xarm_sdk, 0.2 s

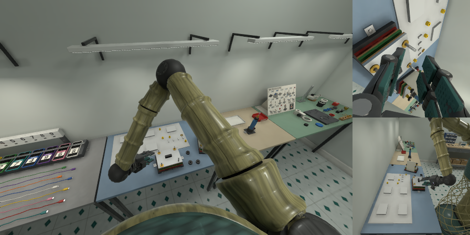R 584 0 163, 55 -60 -58, 51 -31 80, 31. Base. Camera 131 -27 829, 73 -25 -64, -32 -95 0
arm.set_servo_cartesian([583.5, 0.4, 163.3, 126.1, 7.6, 48.2])
arm.set_gripper_position(239)
base.move(0.0, 0.0, 0.0)

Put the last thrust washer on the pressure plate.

arm.set_servo_cartesian([585.7, -10.1, 173.7, 137.3, 9.3, 56.6])
base.move(-0.1, 0.0, 0.0)
